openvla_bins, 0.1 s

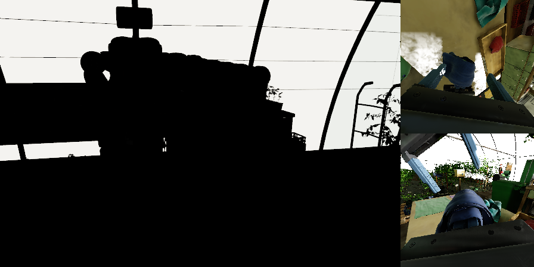R -212 14 1213, 93 9 -35, -35 -5 -94, 4. L -171 -50 1216, -19 95 -26, -31 -31 -90, 95. Base. Camera 1282, 1 -97 -23

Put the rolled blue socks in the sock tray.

128 128 128 128 128 128 1 127 134 127 127 128 129 221 128 128 128
